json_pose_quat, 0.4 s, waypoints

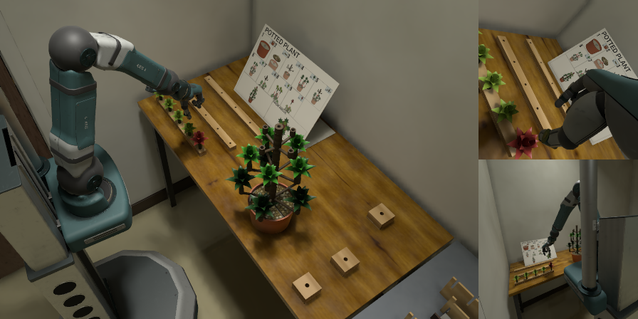R 465 213 938, 3 -5 -100, 86 51 0, 28, tips 15 17 124, 15 76 125, 6 44 74. Base. Camera 104 -806 1976, 29 56 -77, 88 -47 0
{"arm": {"position": [0.465, 0.213, 0.938], "rotation": [0.027, 0.493, 0.870, -0.016], "gripper": 0.028, "thumb": [0.015, 0.017, 0.124], "index": [0.015, 0.076, 0.125], "middle": [0.006, 0.044, 0.074]}, "base": [0.000, 0.000, 0.000]}

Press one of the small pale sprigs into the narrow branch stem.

{"arm": {"position": [0.454, 0.264, 0.861], "rotation": [0.033, 0.438, 0.898, -0.017], "index": [0.015, 0.077, 0.125], "middle": [0.006, 0.044, 0.075]}}
